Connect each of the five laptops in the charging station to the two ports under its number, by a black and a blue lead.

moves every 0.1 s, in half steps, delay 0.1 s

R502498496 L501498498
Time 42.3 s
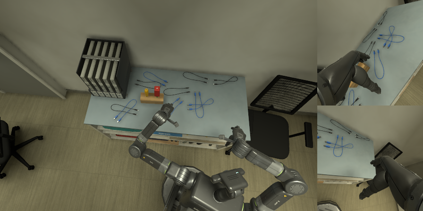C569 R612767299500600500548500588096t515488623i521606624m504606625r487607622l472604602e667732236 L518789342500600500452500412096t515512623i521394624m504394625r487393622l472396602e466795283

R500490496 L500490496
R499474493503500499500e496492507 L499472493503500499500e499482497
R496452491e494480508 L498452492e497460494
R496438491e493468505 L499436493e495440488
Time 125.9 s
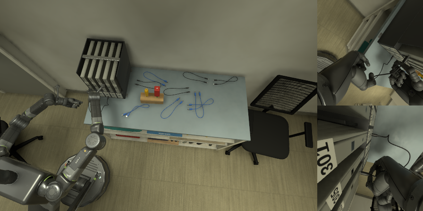C569 R364805391422530555529595489000t517537605i519552607m507545562r490543556l478541551e405762290 L351814373596522484514409461012t517472607i518434608m506456575r490460566l478461560e245807331

R501496503
R500496504
R502496505
R504494505
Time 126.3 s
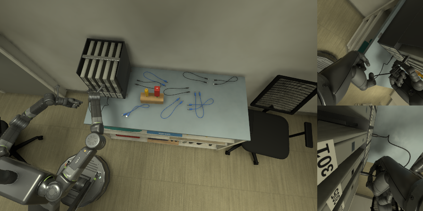C569 R364805392422530555529595488000t517538605i519552607m507545562r490543556l478541551e405762290 L351814373596522484514409461012t517472607i518434608m506456575r490460566l478461560e245807331

R504494505
R500494504
hold
hold
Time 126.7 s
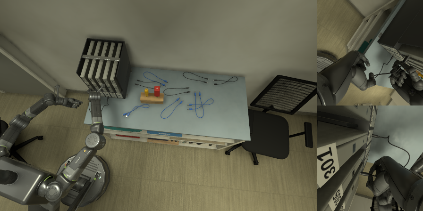C569 R364805392422530555529595488000t517538605i519552607m507545562r490543556l478541551e405763290 L351814373596522484514409461012t517472607i518434608m506456575r490460566l478461560e245807331

hold
R499494506
R499494511
R498494512
R500492513
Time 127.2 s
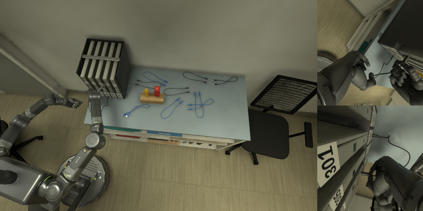C569 R364805393422530555529595488000t516538604i519553607m507545562r490543556l478541551e404763291 L351814373596522484514409461012t517472607i518434608m506456575r490460566l478461560e245807331

hold
R499494506
R500494504
R499496502
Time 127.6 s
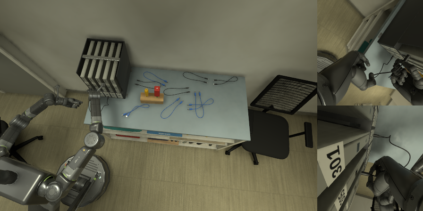C569 R364805393422530555529595488000t516538604i519553607m507545562r490543556l478541551e403763291 L351814373596522484514409461012t517472607i518434608m506456575r490460566l478461560e245807331

R499496497
R498496495
hold
hold
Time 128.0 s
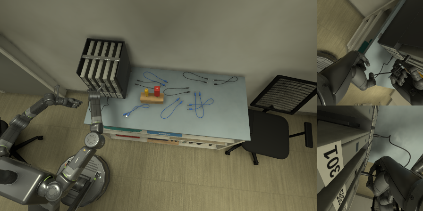C569 R364805393422530555529595489000t516538605i519552607m507545562r490543556l478541551e404763291 L351814373596522484514409461012t517472607i518434608m506456575r490460566l478461560e245807331

hold
hold
Rt502508496i502491494m500500501r500500501 L491482495512508504500
Rt501501499i500499497m500499505r500498503l501498502 L484466492523516508500
Rt501494501i499509500r500499505l501498505 L474442489536526513500
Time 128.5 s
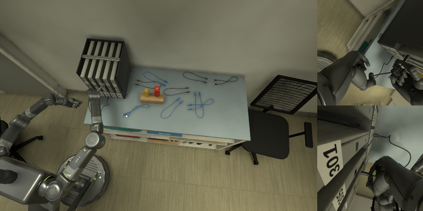C569 R364805393422530555529595489000t517538605i519553608m507545563r490543556l478541551e404763290 L350813373595524482514411457012t517472607i518434608m506456575r490460566l478461560e243806332

Rt501491503i499512500m500499506r500498506l501498508 L469430486545534517500
Rt501490504i499512501 L463418485551538518500
Rt500495501i499506500m500500506r500500502 L464418483553540519500
Rm500500505r500500502 L462418482553540519500e474440515
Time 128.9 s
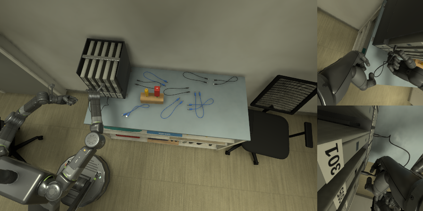C569 R364805393422530555529595489012t518528608i518566608m507544570r490541563l479539559e404762290 L342799369585543470509433427012t517472607i518434608m506456575r490460566l478461560e239796335

Rr500500502 L465418481553540519500e475440514
Rr500500502 L465418481553540519500e476442510
Rr500500502 L466418479553540519500e480446508
Rm499500501 L464418478554540518500
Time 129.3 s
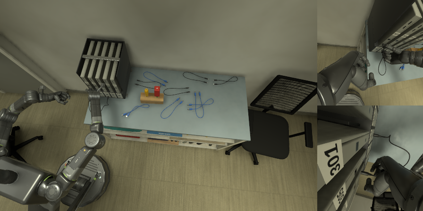C569 R364805393422530555529595489012t517528607i517566607m507544574r490541565l479539559e404762290 L335784366570564469493463407012t517472607i518434608m506456575r490460566l478461560e234785337

L464418478554540518500
Rm499500501 L464418478553540519500
Rm500500501 L464418478553540519500
L465420477553540519500
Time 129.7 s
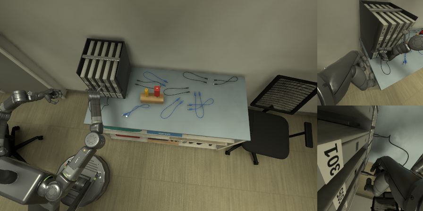C569 R364805393422530555529595489011t517528607i517566607m506543574r490541566l479539559e404762290 L328772363556580477474491404012t517472607i518434608m506456575r490460566l478461560e230775338

R501498498 L463422476553540519500
L464422474553540519500
L465426477550538517500
R499498497m500501501 L472438480543532514500
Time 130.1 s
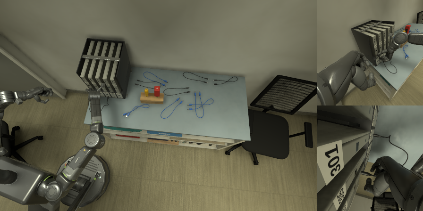C569 R364805393422530555529595489011t517528607i517566607m506543574r490541566l479539559e404763291 L320756359540592497446521418012t517472607i518434608m506456575r490460566l478461560e227767337

L479454484531524510500
R506496492 L490474490517512507500
R517492484
R535484469501498498500
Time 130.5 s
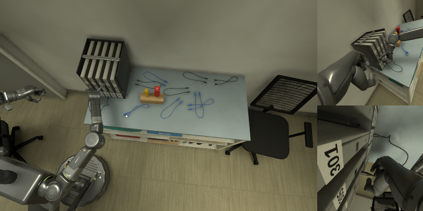C569 R365805392422530555529595489012t517528607i517566607m506544575r490541566l479539559e405762290 L317750358535593507437529428012t517472607i518434608m506456575r490460566l478461560e225764336

R543480450505494496500m500500499
R534482423510484485500e567474438
R517486400518474475500e575470424
R515484388520468470500e573470414
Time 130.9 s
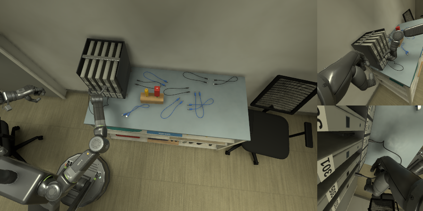C569 R371802379420534550538593497012t517528606i517566607m506544574r490541566l479539559e418758278 L317750358535594506437529428012t517472607i518434608m506456575r490460566l478461560e225764336

R526482387520468472500e569476405 Le498496499
R556470399515478481500e562480401
R584462411508486489500
R604458424
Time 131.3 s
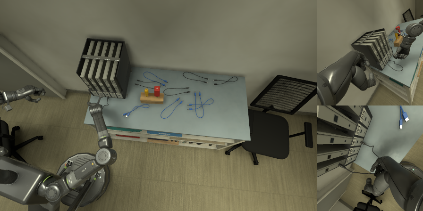C569 R378798361419540542549586513012t517528606i517566607m506544574r490541566l479539559e430754260 L317750358535593506437529428012t517472607i518434608m506456575r490460566l478461560e225764336

R603458435
R585464450
R560472464
R531484480
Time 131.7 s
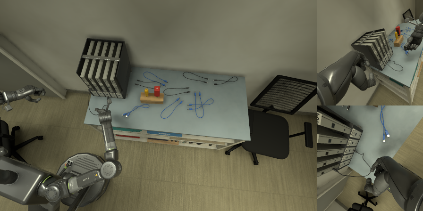C569 R396791350418541541550585514012t517528606i517566607m506544574r490541566l479539559e435755247 L317750358535594506437528428012t517472607i518434608m506456575r490460566l478461560e225764336

hold
hold
hold
hold
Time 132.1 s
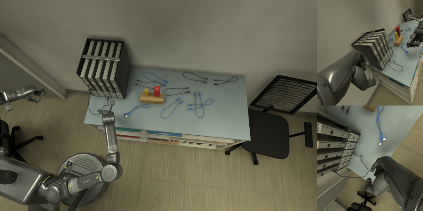C569 R399790348418541541550586514012t517528606i517566607m506544574r490541566l479539559e436756246 L317750358535594506437528428012t517472607i518434608m506456575r490460566l478461560e225764336

R496498498
hold
R496498500
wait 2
R499498497
hold
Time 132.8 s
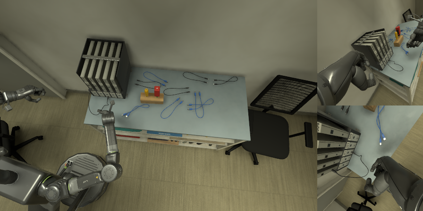C569 R399790348418541541550586514012t517528606i517566607m506544574r490541566l479539559e436756247 L317750358535594506437528428012t517472607i518434608m506456575r490460566l478461560e225764336

B501498500
B502492501
B505484503
B508475504
B511467505
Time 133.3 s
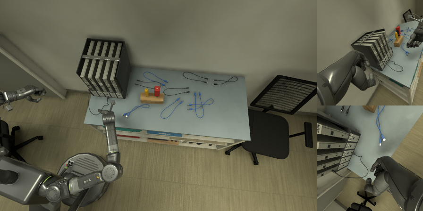C569 R403790349418541540550585515012t517528606i517566607m506544574r490541566l479539559e441756247 L321750358535593507438529427012t517472607i518434608m506456575r490460566l478461560e230764335

B513459506
B515453508
B517446509
B519441509
